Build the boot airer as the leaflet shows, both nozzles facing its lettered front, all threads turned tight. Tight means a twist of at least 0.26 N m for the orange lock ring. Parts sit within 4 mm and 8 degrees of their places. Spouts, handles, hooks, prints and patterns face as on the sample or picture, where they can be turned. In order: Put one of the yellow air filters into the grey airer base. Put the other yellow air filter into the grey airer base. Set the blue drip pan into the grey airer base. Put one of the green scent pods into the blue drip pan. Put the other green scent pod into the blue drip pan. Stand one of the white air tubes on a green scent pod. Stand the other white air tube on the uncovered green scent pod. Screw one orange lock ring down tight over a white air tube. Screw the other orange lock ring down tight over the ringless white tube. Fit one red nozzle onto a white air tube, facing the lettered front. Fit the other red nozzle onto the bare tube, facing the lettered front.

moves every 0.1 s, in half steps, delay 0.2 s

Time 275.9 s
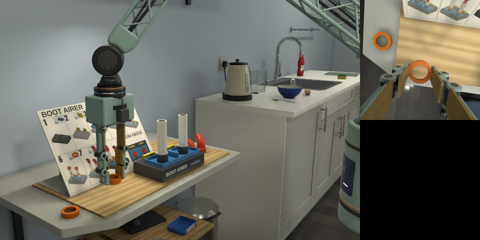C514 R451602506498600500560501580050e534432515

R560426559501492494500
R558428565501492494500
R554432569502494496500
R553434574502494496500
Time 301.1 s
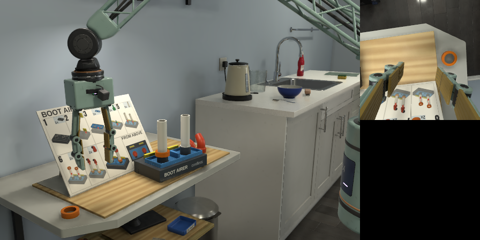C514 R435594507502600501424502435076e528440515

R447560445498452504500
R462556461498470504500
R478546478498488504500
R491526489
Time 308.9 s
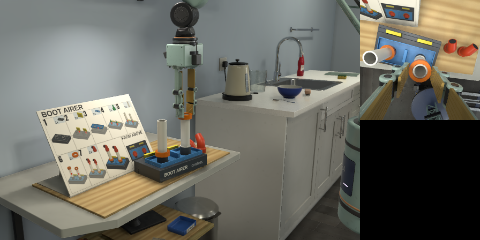C514 R505572580500600501562499579051e576395557

R500506500
R498512500
R500510500
hold
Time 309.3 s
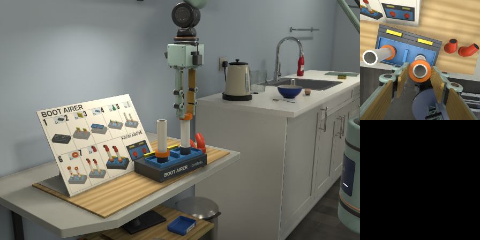C514 R506572580499600500562501579051e576395557

R500500500
hold
hold
R500512500
R500524500
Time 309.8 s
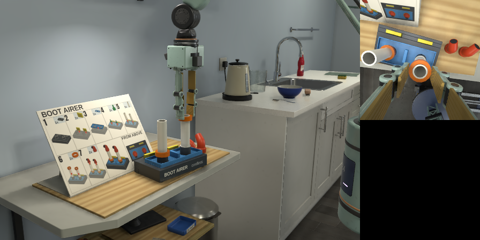C514 R506573580499600500562501579051e575396558

R500540500
R500550500
R498564500
R498570500500500500500
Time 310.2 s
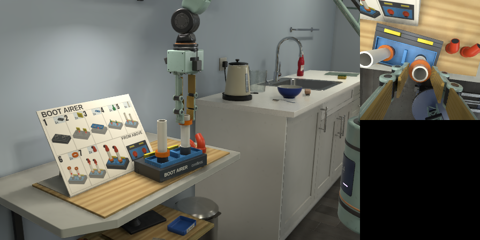C514 R506578580500600500562501579051e572398559

R500560500
R502544500
R502530500
R500522500
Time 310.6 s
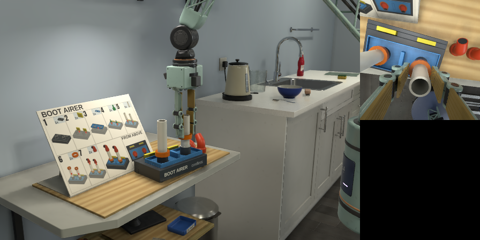C514 R505592580501600499562500579051e562406562

R500516500
R500512500
R500512500
R500512500
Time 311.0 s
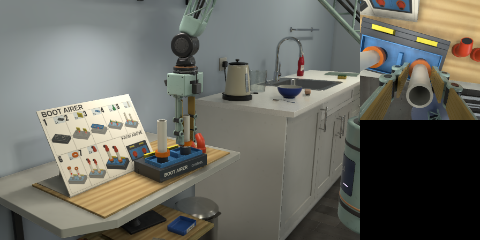C514 R505598580500600499562500579051e559409563

hold
R498502500502500498500
hold
hold
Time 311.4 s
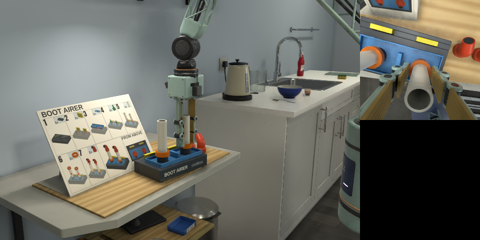C514 R506600580500600499562501579051e558411563

R498502500502534498500
R498502500502568498500
R498502500502578498500
R498502500502578498500
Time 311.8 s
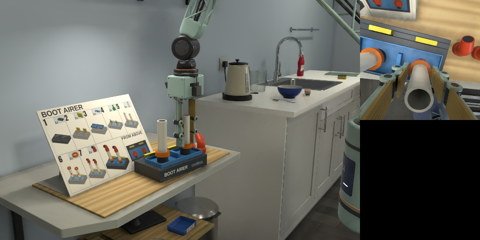C514 R506600580499600499569501572051e558410563

R498502500500580498500
R498504500500580498500
R498504500500580498500
R498504500500580498500
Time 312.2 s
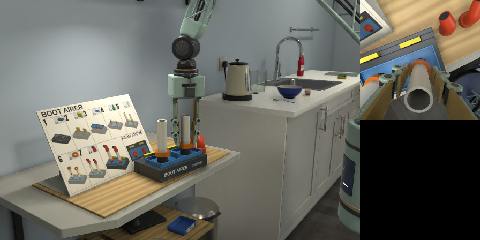C514 R506600580499600500598501521051e558410563

R498504500500580498500
R498504500500580498500
R498504500500580498500
R498504500500580498500
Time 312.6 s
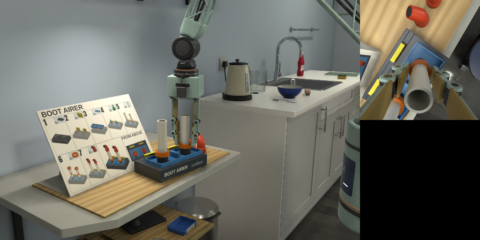C514 R505600580499600500592501462051e558410563

R498504500498580498500
R498504502498580500500
R498504502498580500500
R498504502498580500500
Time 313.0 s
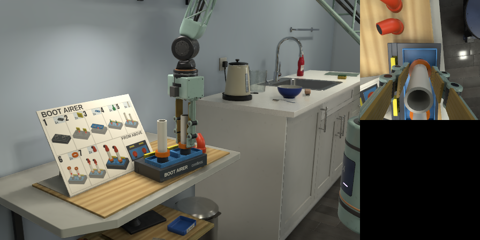C514 R505600580499600501554501416051e558411563

R498504500498580500500
R498504500498580500500
R498504502498580500500
R498504502498580500500
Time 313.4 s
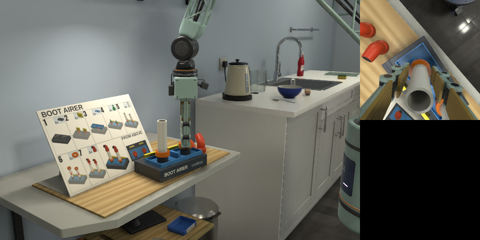C514 R505600580500600501497501400051e557411563

R500504502498580502500
R500504502500580502500
R500504500500580502500
R500504500498580502500
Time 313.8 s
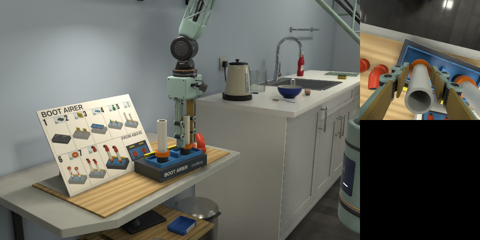C514 R505600580500600501440501420051e557411563

R500504500500580502500
R500504502500580502500
R500504500500580502500
R500504500500582502500
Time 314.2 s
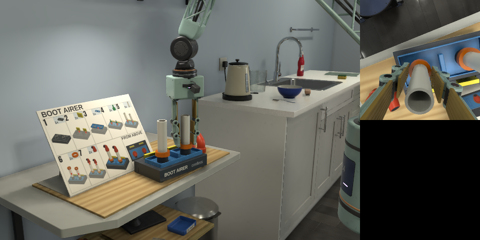C514 R505600580501600501405501468051e557411563

R500504500500584502500
R500504500500584502500
R500504500500582502500
R500504500500582502500
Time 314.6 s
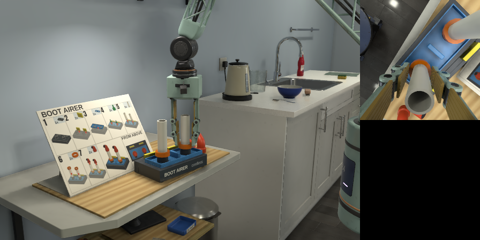C514 R505600580501600500404501529051e557411563

R500504500500584502500
R500504500502584502500
R500504500502584502500
R500504498502584502500
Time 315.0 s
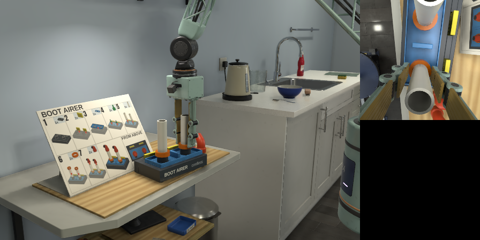C514 R506600580501600500439501579051e557411563

R500504498502582502511
R500504500502560502500
R500504500502528500500
hold
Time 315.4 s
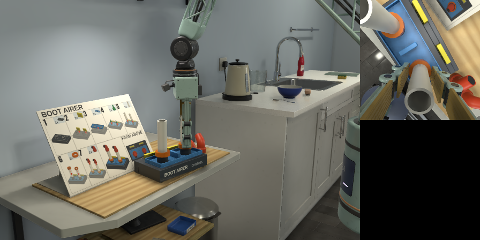C514 R506600580501600499498501600053e557411564

hold
R498500500500478502500
R498500500500444500500
R500500500500422500500
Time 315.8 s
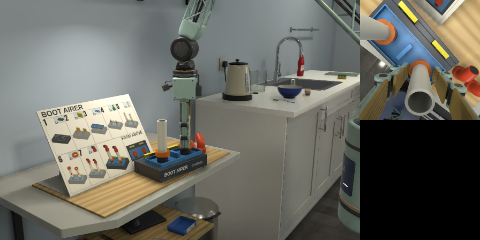C514 R506601580501600500510500599061e557411563

R500502500500418500500
R502500500500418500500
R500502500500418500500
R502502500500418500500
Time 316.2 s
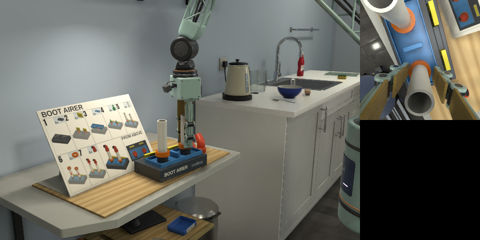C514 R505600580500600500460500592061e557411563

R500502500500418500500
R500502500500420500500
R500500502500420500500
R500502502500420500500
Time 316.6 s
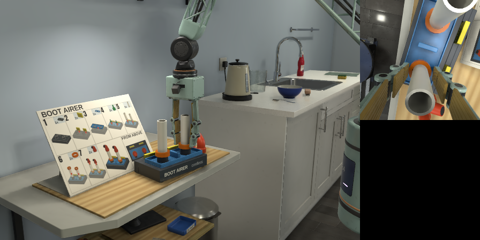C514 R505600580500600500414500550061e557411563

R500500500500422500500
R498500500500422500500
R498500500500422500500
R498500500500422500500
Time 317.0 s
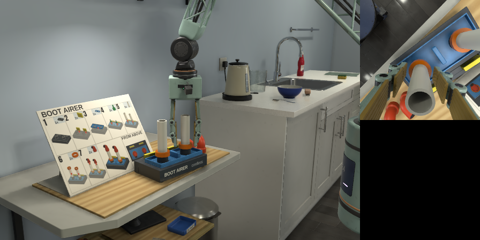C514 R505601580501600500400501492062e557411563

R500500500500422500500
R500498500500420500500
R500500500500420500500
R500500500500422500500
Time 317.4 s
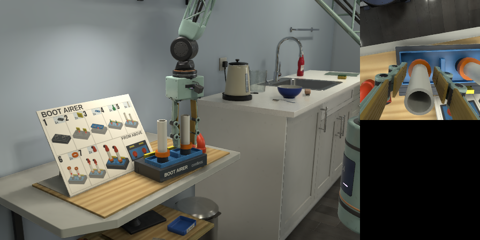C514 R505600580500600500423501437062e557411563

R500500500500422500500
R500500500500422500500
R500500500500422500500
R500500500500422500500
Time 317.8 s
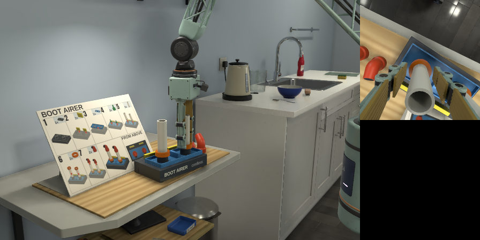C514 R505600580500600500473500404062e557411563

R500500498500422500500
R500498498500422500500
R500500500500422500500
R500500500500422500500
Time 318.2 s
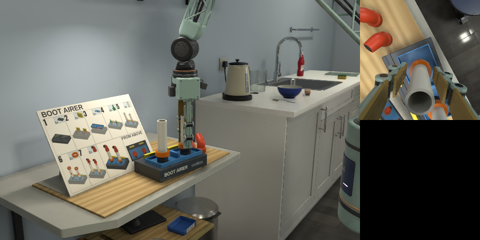C514 R505600580500600500532500405062e557411563

R500500500500420500500
R500500500500420500500
R500500500500422500500
R500500500500422500500
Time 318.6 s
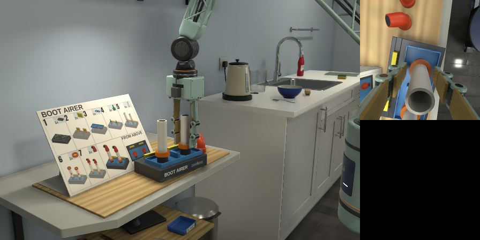C514 R505600580500600500581500441062e557411563

R500498500500422500500
R500500500500422500500
R502500500500422500500
R502500500500420500500
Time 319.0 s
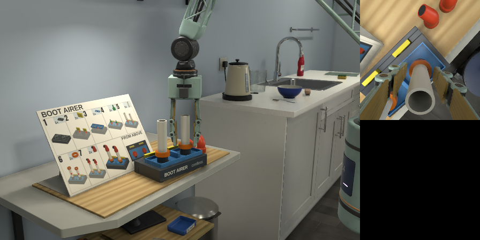C514 R505600580500600500600500497062e557411563

R500500500500422500500
R500500500500422500500
R500500500500428500500
R500498500500458500500
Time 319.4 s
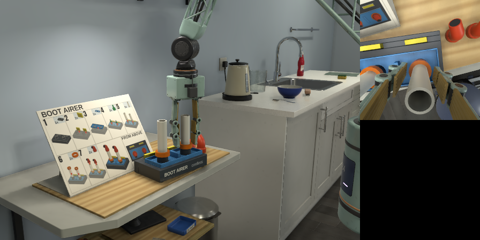C514 R505600580500600500584500554062e557411563

hold
R500500500500500500500
R500500500500500500480
hold
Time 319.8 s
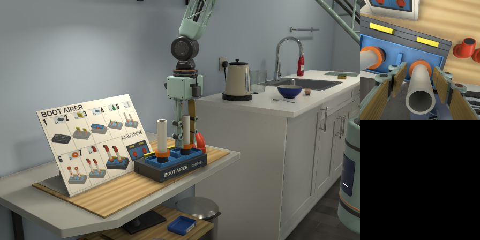C514 R505600580500600500561500579062e558411563

R500500500
hold
hold
hold
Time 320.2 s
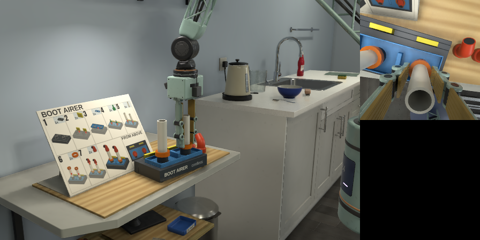C514 R506600580500600500561500579050e558411563

R498500500500502500490
hold
R498500500500500500500
hold
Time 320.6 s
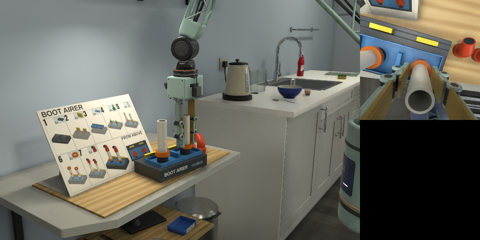C514 R506600580500600500561500579050e557411563

hold
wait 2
R498502500500534500500
R498502500500570500500
R498502500500582500500
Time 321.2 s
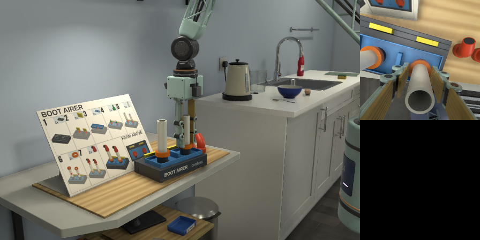C514 R506600580500600500561500579050e557411563

R498502500500582500500
R498502500500582500500
R498502500500582500500
R498502500500582500500
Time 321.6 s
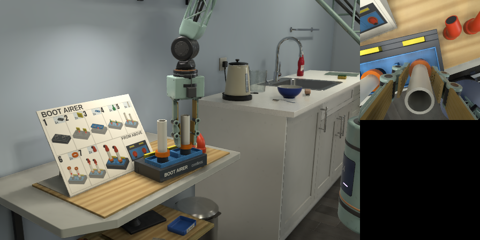C514 R506600580500600500594500534050e557411563

R498502500500582500500
R498502500500582500500
R498502500500582500500
R498502500500580500500
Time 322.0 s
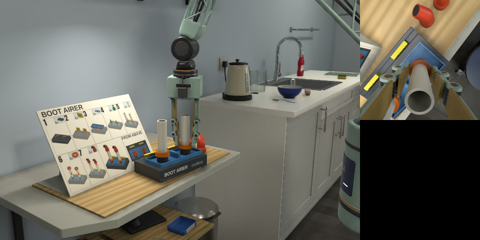C514 R505600580500600500596500473050e557411563

R498502500500580500500
R498502500500580500500
R498504500500578500500
R498504500500578500500
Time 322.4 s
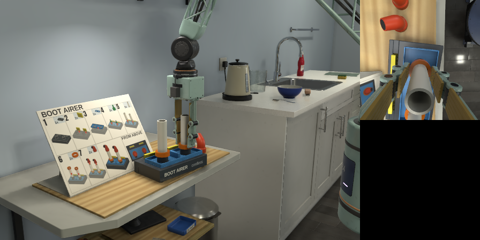C514 R505600580500600500563500422050e557411563

R498504502500578500500
R498504502500578500500
R498504500500580500500
R498504500500580500500
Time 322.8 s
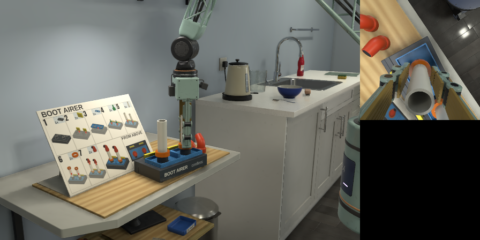C514 R505600580500600500508500400050e557411563

R498504500500578500500
R500504502500578500500
R500504502500580500500
R500504500500582500500
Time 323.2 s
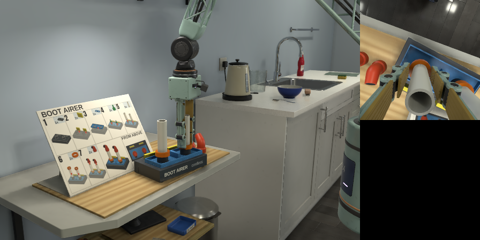C514 R505600580500600500450500413050e557411563

R500504500500582500500
R500504500500582500500
R500504500500582500500
R500504500500582500500
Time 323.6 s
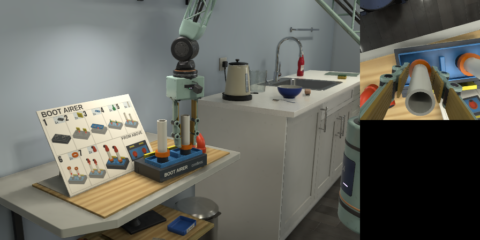C514 R505600580500600500409500458050e557411563

R500504500500574500500
R500504500500544500500
hold
hold
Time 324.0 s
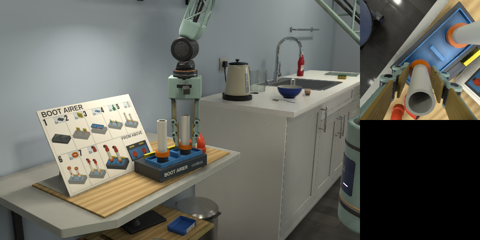C514 R505601580500600500401500516050e557411563

R500504500500502500500
R500504500500512500500
R500504500500524500500
R500504500500530500500
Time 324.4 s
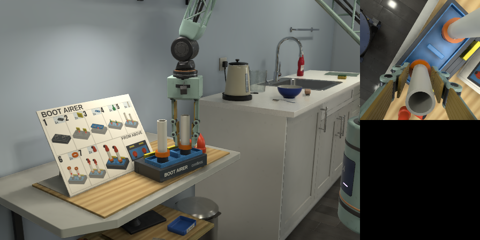C514 R505601580500600500403500523050e557411563

R500504500500530500500
R500504500500530500500
R500504500500532500500
R500504500500532500500
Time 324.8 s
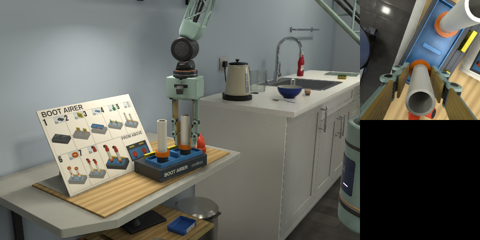C514 R506601580500600500410500543050e557411563

R500504500500530500500
R500504500500530500500
R500504500500530500500
R500504500500530500500
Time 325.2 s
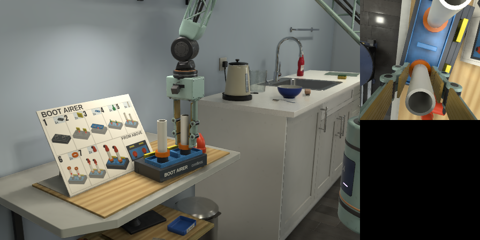C514 R506601580500600500422500563050e557411563

R500504500500530500500
R500504500500532500500
R500504500500530500500
R500504500500522500500
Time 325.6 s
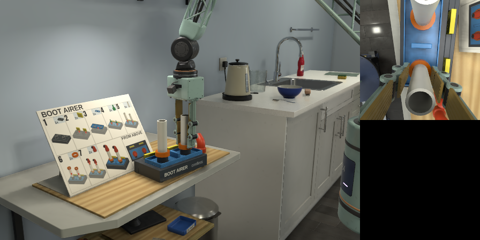C514 R506601580500600500438500579050e557411563

R500504500500514500500
R500504500500510500500
R500504500500510500500
R500504500500510500500
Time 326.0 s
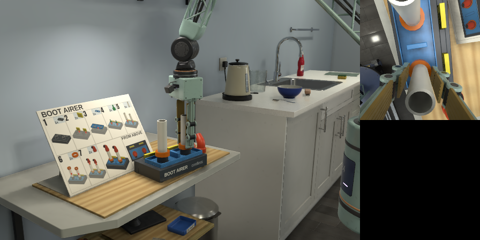C514 R506601580500600500453500588050e557411563

R500504500500512500500
R500504500500518500500
R500504500500526500500
R500504500500530500500
